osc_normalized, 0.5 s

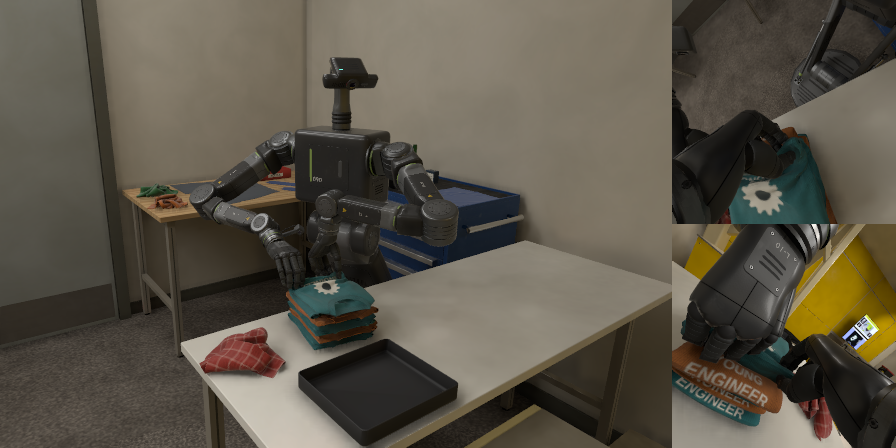R 376 100 910, 23 44 -87, 40 77 50, 3, tips 15 43 122, 21 61 125, 4 61 125, -13 57 122, -27 58 110. L 266 158 911, 10 49 -87, 17 85 50, 3, tips 20 -40 123, 21 -59 126, 4 -57 125, -13 -53 122, -27 -54 109. Base. Camera 1423 885 1482, -81 -51 -29, -54 84 2

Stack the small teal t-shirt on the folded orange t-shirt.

[0.003, 0.001, 0.006, -0.058, 0.026, -0.013, 1.00, 0.000, 0.000, 0.000, 0.000, 0.000, 0.000, 0.000, 0.000, 0.000, 0.000, 0.000, 0.000, 0.000, 0.000, 0.000, -0.003, -0.001, 0.002, -0.057, 0.011, -0.001, 1.00, -0.007, 0.077, 0.043, 0.004, -0.048, 0.019, -0.002, -0.020, 0.008, 0.000, -0.022, -0.002, -0.007, -0.022, 0.000, 0.000, 0.000, 0.000]
